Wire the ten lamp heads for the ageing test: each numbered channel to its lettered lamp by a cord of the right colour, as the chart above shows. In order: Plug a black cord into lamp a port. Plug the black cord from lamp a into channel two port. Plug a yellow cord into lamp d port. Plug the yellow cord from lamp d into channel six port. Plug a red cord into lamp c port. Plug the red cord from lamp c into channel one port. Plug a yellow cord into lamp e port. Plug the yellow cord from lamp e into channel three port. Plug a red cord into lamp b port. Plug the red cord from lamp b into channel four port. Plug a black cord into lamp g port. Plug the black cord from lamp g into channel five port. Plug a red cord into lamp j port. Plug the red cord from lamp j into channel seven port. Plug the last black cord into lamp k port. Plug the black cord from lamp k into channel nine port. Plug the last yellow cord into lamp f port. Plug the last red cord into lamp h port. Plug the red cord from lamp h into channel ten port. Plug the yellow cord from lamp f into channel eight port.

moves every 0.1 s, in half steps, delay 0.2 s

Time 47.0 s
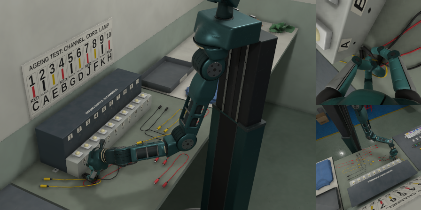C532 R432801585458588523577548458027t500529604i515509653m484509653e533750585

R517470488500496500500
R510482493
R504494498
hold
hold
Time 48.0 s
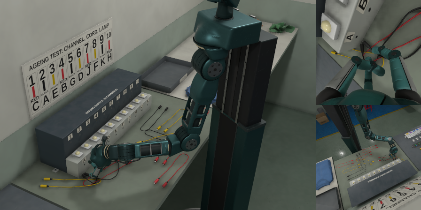C532 R436795583457588522578548460030t500529607i517510652m482510653e536751585

hold
hold
hold
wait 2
R485508506500498500500
R472518514
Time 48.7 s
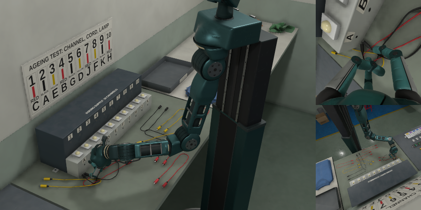C532 R436795583457588522578548460032t500529607i519511653m481511653e536751585

R461528518498496499500
R461530518
R479526512
R500520500
R516512492m499501500
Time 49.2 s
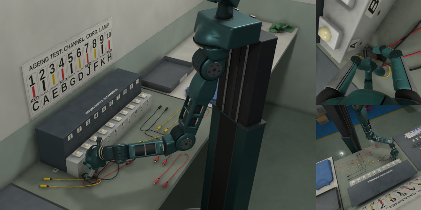C532 R428800587458588521579547462032t500530607i519511653m482511652e530749585

R523504490
R522504491
R518504493i502501501m497502501
R507506498i504502502
R500510500i505503502m496502502
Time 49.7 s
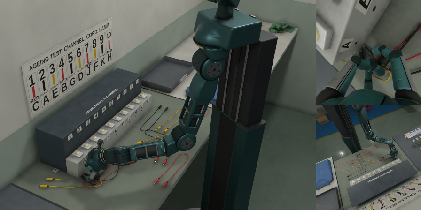C532 R431802585457588521579548462030t500530607i518510652m482510652e533750585

R498512503m495503503
Ri507504503m494503503
Ri508504503m493504503
Ri509505504m492505503
Rm491505504
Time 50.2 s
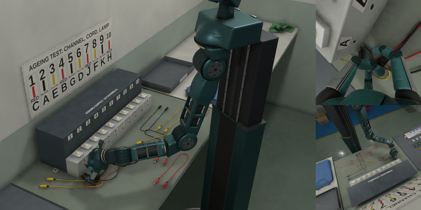C532 R432802585457588520579548462031t500530607i518510652m482510652e533750585

R499512502
hold
hold
hold
hold
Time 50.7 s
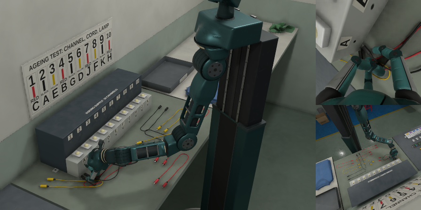C532 R432802585457588520579548462031t500529607i518510652m482510652e533750585

hold
Ri493496500m507496500
Ri486492495m514492494
hold
Ri493496497m507496497
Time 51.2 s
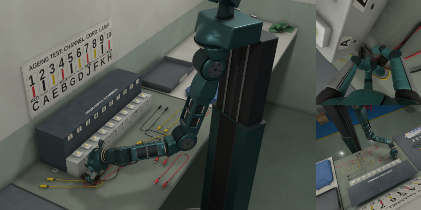C532 R432802585457588520579548462029t500530607i517510653m484509653e533750585

R497502500i495497498m506497497
hold
Rm506497497
Rt500500498
Rt500499497
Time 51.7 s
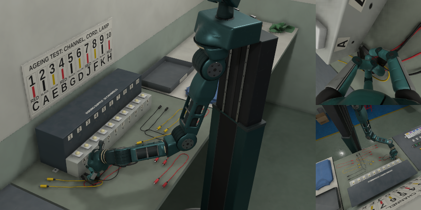C532 R432803585457588521579547462018t500529606i510506650m491505650e533750585

Ri496497499
hold
Rt500500501
Rm507496497
R497500500i496497498m508495496
R497498500t500501502i497497499m509495496
Ri496497498
Ri496497498
Rt500500498i495496497m508496496
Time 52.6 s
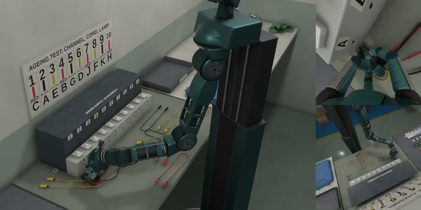C532 R432803585457588521579547462017t500529605i510506651m492505650e533750585

Ri495496497m507496496
Rt500499498i490494496m510494494
Ri484491489m515491489
hold
Rt500500501
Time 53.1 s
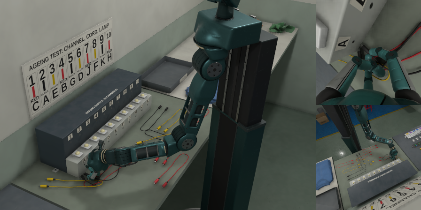C532 R432803585457588520579547462017t500529604i510506651m492505650e533750585

Rm514492490
Rt500501502
hold
hold
hold
hold
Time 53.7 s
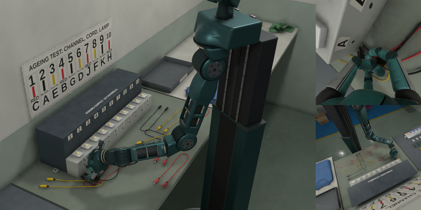C532 R432803585458588520579547462016t500530606i509505650m493504650e533750585

R496496502
R496494502
R496492502
R499492502
R499480502
R502462501499500502500
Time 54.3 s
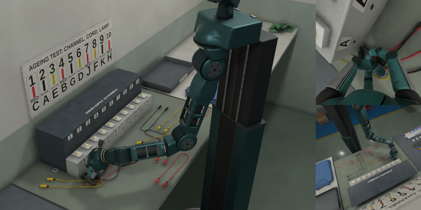C532 R432802585457588520579547461016t500530606i509505650m493504650e533750585

R510434503491502506500
R525418504481504508500
R538432506471504516500
R544462511466506519500
R527502510472504514500
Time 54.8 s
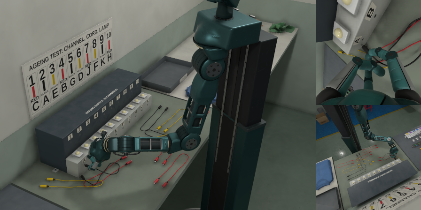C532 R435788585454588513576547456016t500530606i509505650m493504649e537751587

R503526510
R491528506
R493514502
hold
hold
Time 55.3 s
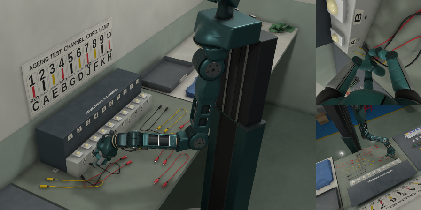C532 R438789587447585501572546447016t500530606i509505650m493504649e546752590

hold
hold
hold
hold
hold
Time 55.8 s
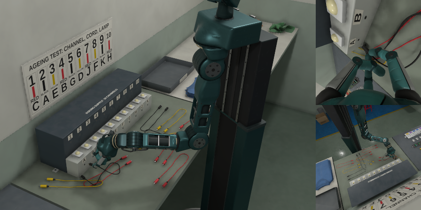C532 R438789587447585501572546447015t500530606i509505650m493504649e546752590

hold
hold
hold
hold
hold
hold
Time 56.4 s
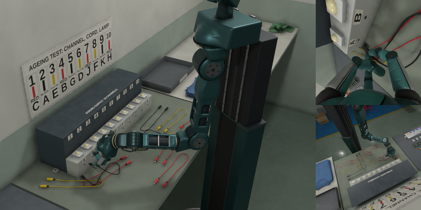C532 R438789587447585501572546447015t500530606i509505650m493504649e546752590

hold
hold
hold
hold
hold
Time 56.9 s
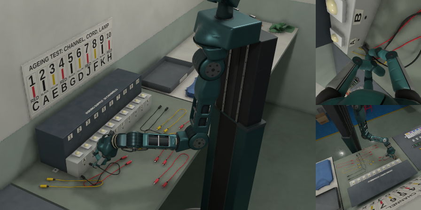C532 R438789587447585501572546447015t500530606i509505650m493504649e546752590

hold
hold
hold
hold
hold
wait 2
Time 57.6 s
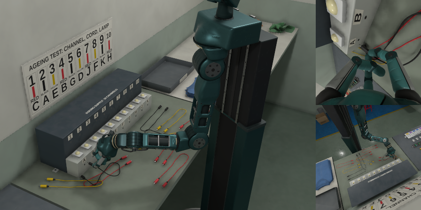C532 R438789587447585501572546447014t500530606i507504649m494504649e546752590

hold
hold
hold
hold
hold
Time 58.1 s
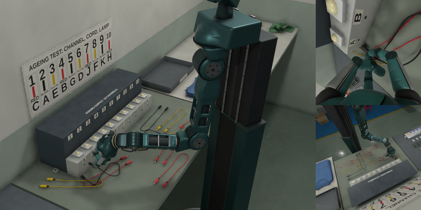C532 R438789587447585501572546447014t500530606i507504649m494504649e546752590

hold
hold
hold
hold
hold
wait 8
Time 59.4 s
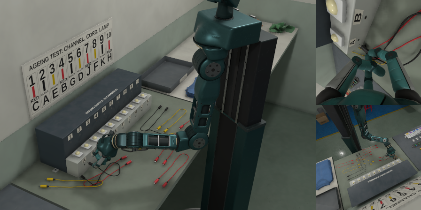C532 R438789587447585501572546447014t500530606i507504649m494504649e546752590

hold
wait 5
R492502504495498494500
R485506506492494487500
R482514507492494487500
R488522506
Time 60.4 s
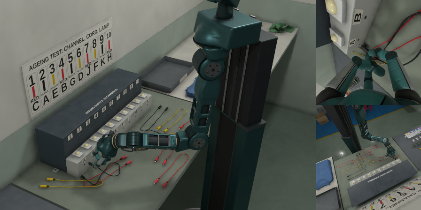C532 R438789587448585500573544447014t500530606i507504649m494504649e546752590

R491518506
R491506506500500500500
R489498504
R491498506
R492500504
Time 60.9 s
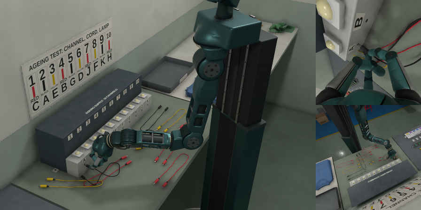C532 R435793589453588496577538448014t500530606i507504649m494504649e541752590

R495500504500500500500
hold
R496498502
hold
hold
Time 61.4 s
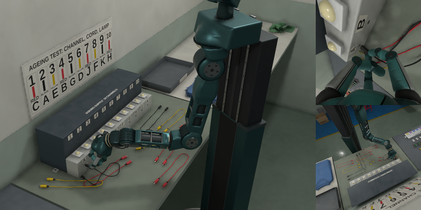C532 R434793589454589495577537448014t500530606i507504649m494504649e540752590

hold
hold
hold
hold
hold
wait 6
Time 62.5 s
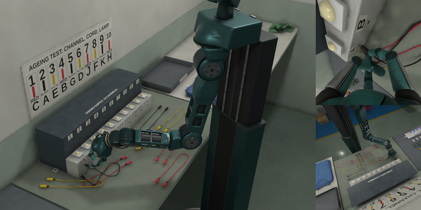C532 R434793589454589495577537448014t500530606i507504649m494504649e540752590

hold
hold
hold
hold
hold
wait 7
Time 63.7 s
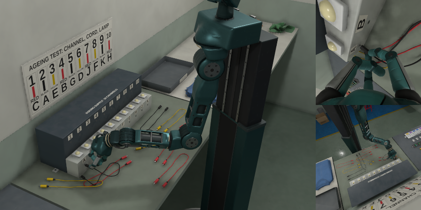C532 R434793589454589495577537448014t500530606i507504649m494504649e540752590

hold
hold
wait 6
R499500502506504509500
R499500502510506520500
R503500500512508527500
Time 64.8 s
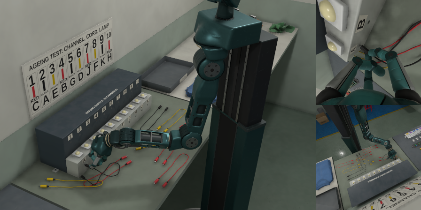C532 R434793589454589496577537448014t500530606i507504649m494504649e539752590

R503500500516510529500
R504500498516510529500
R504500498516510529500
R504500498516510529500
R502500497514508528500
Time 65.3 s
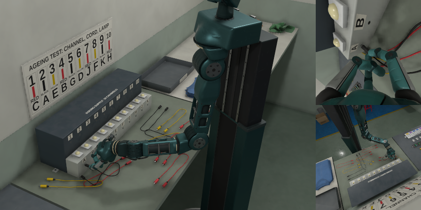C532 R435793589435575510561560448014t500530606i507504649m493504649e546752590

R496498502510504520500
R488498506504502511500
R483496510
R479498512
R480498513
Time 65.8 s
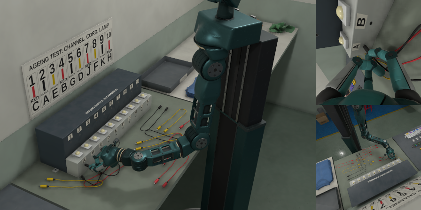C532 R434793589424562519548573452015t500530606i508504649m493504649e547752589

R486500509t500499499
R498498503
R504498498
R507500498t500500501
hold
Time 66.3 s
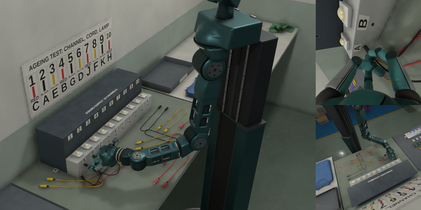C532 R433793589424562519548573451014t500529605i508504649m493504649e546752589

hold
hold
hold
hold
hold
hold
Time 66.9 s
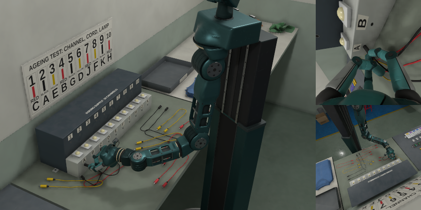C532 R434793589424562519547573451014t500529606i507504649m493504649e547752589

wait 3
Ri491495494m509495494
Ri508505499m492505499
hold
Rt500500498m492505499
Ri508505503m491505503
Ri503502504m496502504
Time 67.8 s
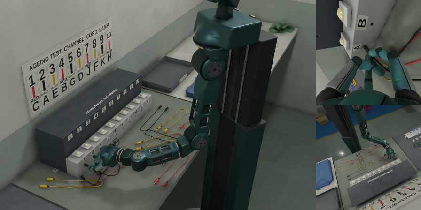C532 R434793589424562519547573451022t500529606i513507648m488507648e547752589

Ri500500503m500500503
Ri498499502m502499502
Rt500500501
hold
Rt500500502
